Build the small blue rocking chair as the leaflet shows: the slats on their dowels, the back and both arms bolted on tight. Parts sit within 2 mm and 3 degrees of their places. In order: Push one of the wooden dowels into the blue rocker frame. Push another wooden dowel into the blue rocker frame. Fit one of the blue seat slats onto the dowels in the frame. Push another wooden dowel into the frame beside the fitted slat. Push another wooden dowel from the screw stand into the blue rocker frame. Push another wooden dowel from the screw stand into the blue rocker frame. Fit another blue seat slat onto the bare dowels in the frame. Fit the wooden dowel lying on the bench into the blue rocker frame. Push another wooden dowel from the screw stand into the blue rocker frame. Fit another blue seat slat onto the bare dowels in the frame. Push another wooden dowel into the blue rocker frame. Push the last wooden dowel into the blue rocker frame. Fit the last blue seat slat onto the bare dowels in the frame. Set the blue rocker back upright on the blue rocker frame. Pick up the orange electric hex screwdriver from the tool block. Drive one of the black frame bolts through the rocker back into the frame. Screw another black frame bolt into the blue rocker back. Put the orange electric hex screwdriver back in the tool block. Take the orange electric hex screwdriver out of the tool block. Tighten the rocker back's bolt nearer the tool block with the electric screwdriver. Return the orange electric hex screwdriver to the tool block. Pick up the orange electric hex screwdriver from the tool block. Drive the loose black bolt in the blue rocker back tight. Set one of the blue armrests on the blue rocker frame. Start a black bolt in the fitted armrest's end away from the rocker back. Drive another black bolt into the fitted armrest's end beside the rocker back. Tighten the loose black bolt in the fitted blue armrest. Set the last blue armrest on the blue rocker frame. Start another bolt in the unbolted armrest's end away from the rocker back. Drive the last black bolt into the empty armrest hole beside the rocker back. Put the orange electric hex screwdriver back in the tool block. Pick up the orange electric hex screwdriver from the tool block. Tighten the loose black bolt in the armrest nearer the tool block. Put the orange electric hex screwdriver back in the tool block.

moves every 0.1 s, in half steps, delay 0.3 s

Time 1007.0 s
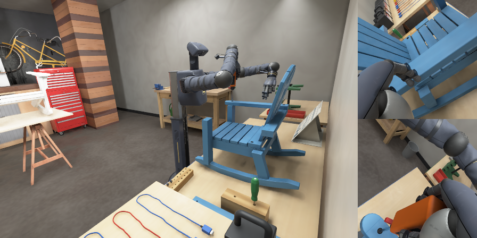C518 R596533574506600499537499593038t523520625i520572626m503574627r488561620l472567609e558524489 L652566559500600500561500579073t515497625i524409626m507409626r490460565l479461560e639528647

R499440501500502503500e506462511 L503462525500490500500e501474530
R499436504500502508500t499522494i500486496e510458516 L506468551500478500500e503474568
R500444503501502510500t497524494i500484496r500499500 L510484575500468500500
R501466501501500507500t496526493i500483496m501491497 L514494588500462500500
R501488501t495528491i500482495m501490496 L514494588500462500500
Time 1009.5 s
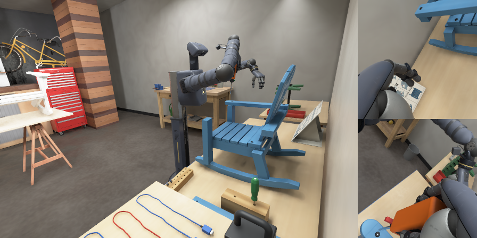C518 R596520574500600500538500592038t521520625i520571625m503573626r488563621l472567609e560516492 L662558621500600500471500596073t515497625i524409626m507409626r490460565l479461560e621524713

B500500478
B500500472
L499500499 B500500467
R499498499 B500500462
L499500499 B500500457
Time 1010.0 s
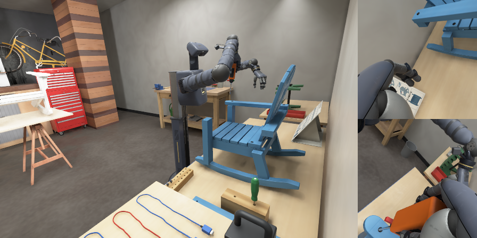C518 R593520569500600500544500590038t521520625i520571625m503573626r488563621l472567609e552516490 L662558611500600500477500597073t515497625i524409626m507409626r490460565l479461560e627524706

B500500453
B500500448
Rt496528492m502488496 L499498499 B500500443
B500500439
B500500435
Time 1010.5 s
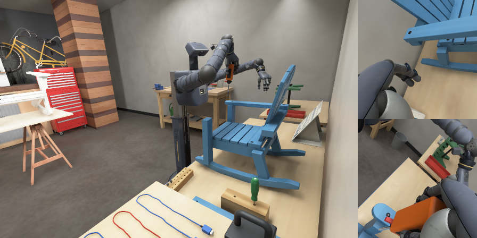C518 R584520558500600500558500581038t521520625i520571625m503573626r488563621l472567609e531516486 L660558588500600500494500600073t515497625i524409626m507409626r490460565l479461560e640524687

L499500499 B500500432
R497498500 B500500428
B500500425
B500500422
R497496500 B500500420
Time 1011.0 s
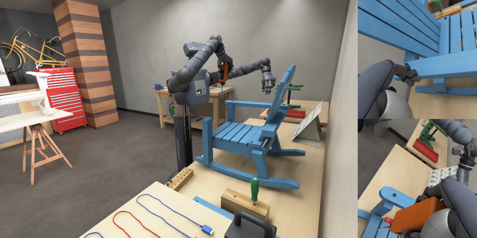C518 R568520544500600500576500565038t520520625i520571625m504573626r488563621l472567609e499516487 L649558554500600500518500598073t515497625i524409626m507409626r490460565l479461560e654524656

B500500417
B500500415
B500500414
B500500413
L499498501 B500500412
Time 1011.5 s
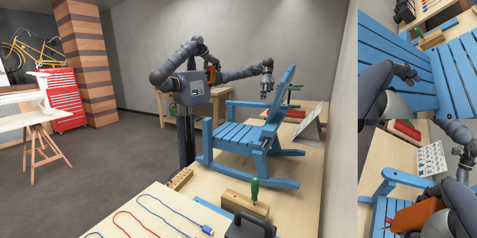C518 R545520532500600500592500539038t520520625i520571625m504573626r488563621l472567609e462516499 L625558519500600500546500589073t515497625i524409626m507409626r490460565l479461560e660524614

B500500411
B500500411
Rt498528492 B500500411
B500500412
B500500413
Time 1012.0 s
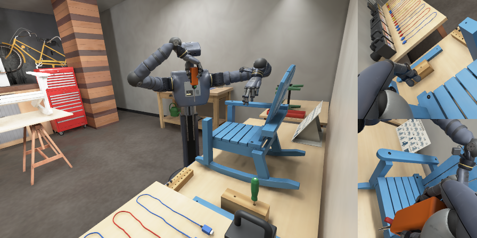C518 R516520529500600500600500508038t520520625i520571625m504573626r488563621l472567609e427516523 L588558490500600500572500569073t515497625i524409626m507409626r490460565l479461560e652524569

B500500415
B500500417
B500500419
B500500421
B500500423
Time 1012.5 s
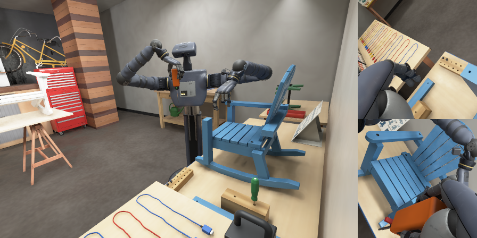C518 R489520534500600500597500476038t520520625i520571625m504573626r488563621l472567609e403516557 L545558475500600500590500543073t515497625i524409626m507409626r490460565l479461560e630524530

R501498501 B500500427
B500500430
Rt499528492 B500500434
B500500438
B500500442
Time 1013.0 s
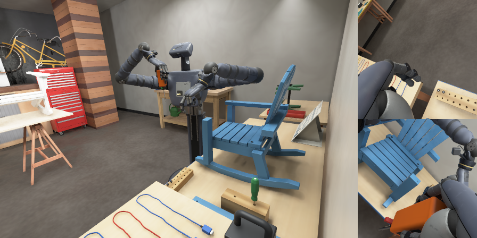C518 R468520546500600500587500450038t520520625i520571625m504573626r488563621l472567609e391516591 L505558473500600500599500517073t515497625i524409626m507409626r490460565l479461560e602524503

B500500446
L503500500 B500500451
B500500456
B500500461
B500500465
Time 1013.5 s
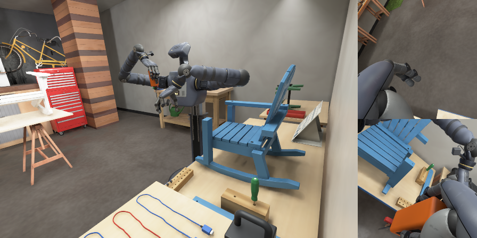C518 R454520558500600500575500433038t520520625i520571625m504573626r488563621l472567609e389516619 L476558480500600500600500496073t515497625i524409626m507409626r490460565l479461560e577524488

B500500471
R501498499 B500500476
L503500500 B500500482
L504500499 B500500488
B500500494
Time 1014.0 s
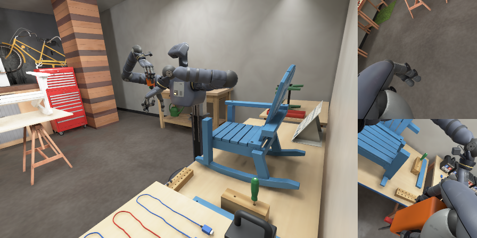C518 R448520566500600500566500425038t520520625i520571625m504573626r488563621l472567609e390516634 L460558486500600500599500483073t515497625i524409626m507409626r490460565l479461560e561524482

B501500498
B505500499
B511500500
R499498499 B518500500
B525500501
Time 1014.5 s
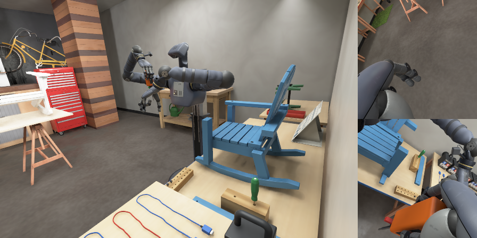C518 R446520568500600500564500423038t520520625i520571625m504573626r488563621l472567609e390516637 L457558487500600500598500481073t515497625i524409626m507409626r490460565l479461560e557524481

L497502497500500500500 B531500501
B536500501
B542500500
B547500500
B552500500
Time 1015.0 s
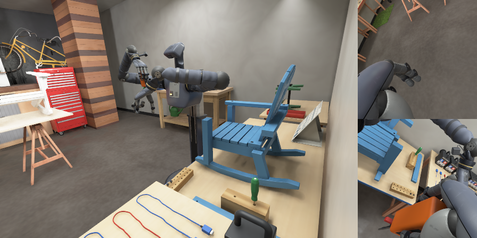C518 R436520559500600500564500423038t520520625i520571625m504573626r488563621l472567609e379516628 L446558478500600500598500481073t515497625i524409626m507409626r490460565l479461560e547524472

Rt500528492i500485497m500488496r500497499 B557500500
B561500500
B565500500
B568500500
Rt498527492r500499500 B570500500
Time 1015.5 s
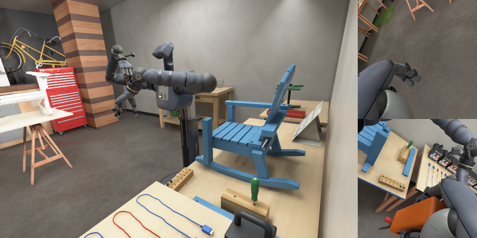C518 R414520541500600500564500423038t521520625i520571626m503573626r487562621l472567609e358516610 L424558460500600500598500481073t515497625i524409626m507409626r490460565l479461560e525524454

Rt498526493i500486496 B572500501
B574500501
B575500500
B575500500
Rt498527492i500485497r501500500 B575500500
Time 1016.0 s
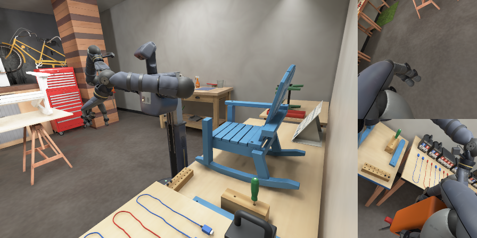C518 R385520517500600500564500423038t521520625i520571625m503573626r487562621l472567609e328516586 L395558436500600500598500481073t515497625i524409626m507409626r490460565l479461560e496524430

B575500500
Rt498528492 B573500500
Ri500484496r500498499 B571500501
Rt497528492i500485496 B569500501
Rt497527492 B566500500
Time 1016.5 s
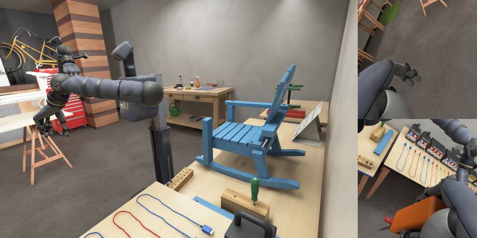C518 R354520491500600500564500423037t521520624i520572626m503573626r488563621l472567609e298516561 L364558411500600500598500481073t515497625i524409626m507409626r490460565l479461560e466524405

L501498501 B563500500
B559500500
B554500500
B549500500
B544500500
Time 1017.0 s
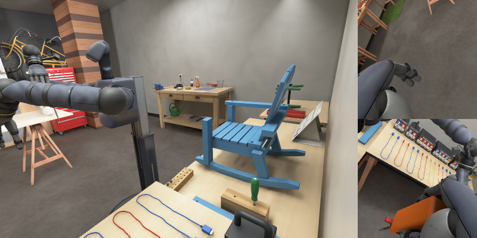C518 R327520469500600500564500423037t521520624i520571626m503573626r487562621l472567609e271516539 L338558389500600500598500481073t515497625i524409626m507409626r490460565l479461560e439524383

B539500500
B533500500
B527500500
B521500500
B515500500
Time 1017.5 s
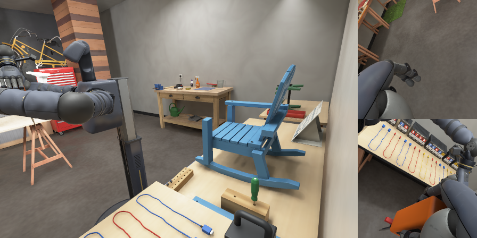C518 R309520455500600500564500423037t521520624i520571626m503573626r487562621l472567609e253516525 L320558374500600500598500481073t515497625i524409626m507409626r490460565l479461560e422524369

B508500500
B502500502
B500500509
B500500521
B500500533
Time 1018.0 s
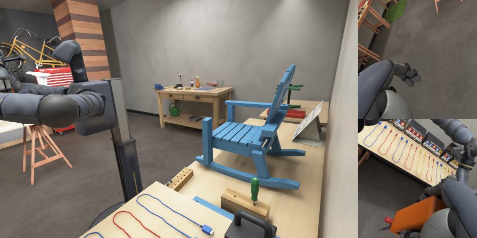C518 R304520450500600500564500423037t521520624i520571626m503573626r487562621l472567609e248516520 L315558370500600500598500481073t515497625i524409626m507409626r490460565l479461560e416524365

L501502496 B500500544
R503498494 B500500553
B500500561
L504498501 B500500568
L504498501 B500500574
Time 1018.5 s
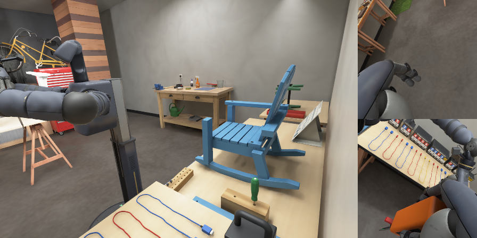C518 R311520442500600500574500432038t521520624i520571626m503573626r487562621l472567609e247516503 L332558363500600500600500494073t515497625i524409626m507409626r490460565l479461560e433524371

B500500578
Rt496528492 L503500500500498500500 B500500580
B500500580
B500500579
B500500576
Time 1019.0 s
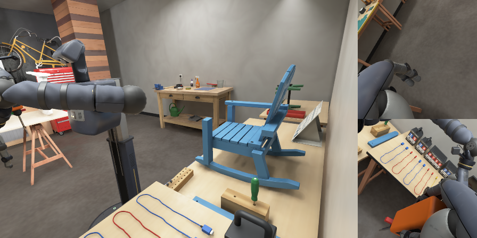C518 R329520426500600500589500455038t521520624i520571626m503573626r487562621l472567609e250516468 L371558356500600500598500522073t515497625i524409626m507409626r490460565l479461560e466524391

L499498501 B500500572
B500500565
B500500557
Rt497527493 B500500548
L496500501 B500500538
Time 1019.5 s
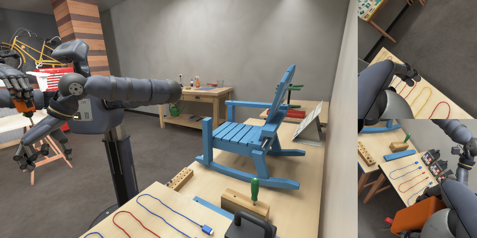C518 R351520416500600500598500481038t520520625i520571626m503573626r487563621l472567609e264516435 L410558360500600500588500548073t515497625i524409626m507409626r490460565l479461560e492524419

R497498503 B500500527
B500500516
R496498501 L494498500500502500500
hold
Rt499527492i500487497
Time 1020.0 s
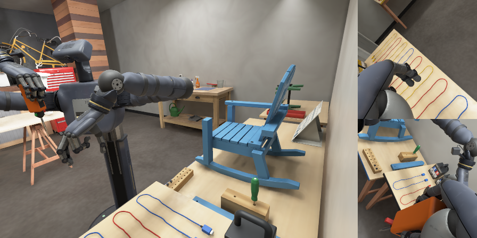C518 R362520413500600500600500493038t519519625i520571625m503573626r487563621l472567609e273516421 L428558365500600500581500559073t515497625i524409626m507409626r490460565l479461560e501524435

hold
hold
Rt499529491i500485496m501487495
Le500512497
Le500526494
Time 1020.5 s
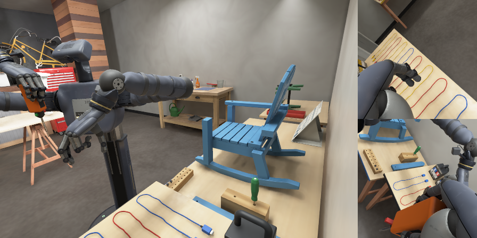C518 R362520413500600500600500493038t519520625i520571626m503573626r487563621l472567609e273516421 L427558365500600500581500558073t515497625i524409626m507409626r490460565l479461560e501524434

Rt499530491 Le499538490
Le497540489
Le494542486
Re500500500 Le493540487
Re500500500 Le491540489
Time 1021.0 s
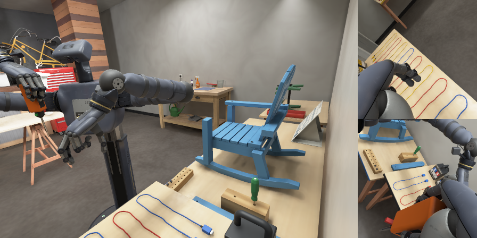C518 R362520413500600500600500493038t519520624i520571625m503573626r487562621l472567609e273516421 L427557365500600500581500558073t515497625i524409626m507409626r490460565l479461560e501531433

Le489542486
Le486544486
Le483542483
Le482548484
Le476554482
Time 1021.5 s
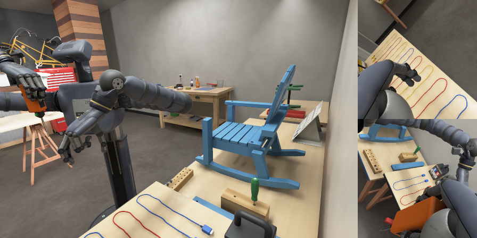C518 R362520413500600500600500493038t519520624i520571625m503573626r487562621l472567609e273516421 L427558365500600500581500558073t515497625i524409626m507409626r490460565l479461560e498542429

Le472550480
Le469552480
Rt500530491 Le465552479
Le462548479
hold
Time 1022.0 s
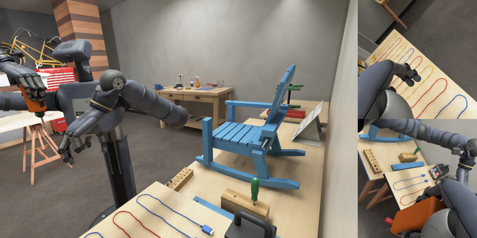C518 R362520413500600500600500493038t519520624i520571625m503573626r487562621l472567609e273516421 L427558365499600500581501558073t515497625i524409626m507409626r490460565l479461560e492555424

hold
Le494506497
hold
hold
L510488507
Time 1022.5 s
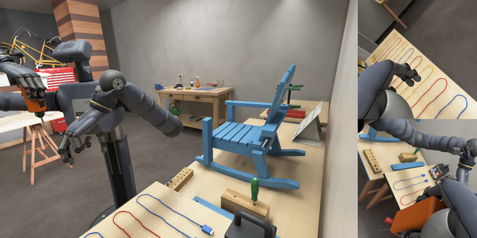C518 R362520413500600500600500493038t520520624i520571625m503573626r487562621l472567609e273516421 L427558365500600500581500558073t515497625i524409626m507409626r490460565l479461560e487562422

L527480516500498500500
L555504530500496500500
L579536542500496500500
L591554548500494500500
L592554547500494500500
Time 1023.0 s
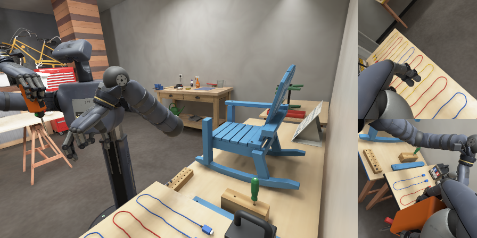C518 R361520413500600500600500493038t520520624i520571625m503573626r487562621l472567609e273516421 L433556368500600500581500559073t515497625i524409626m507409626r490460565l479461560e490562425

L585552545500494500500
L576548542e541496600
L578550544501496499500e516530583
L585554545503494500500e496556575
L592558547503494500500e492554576
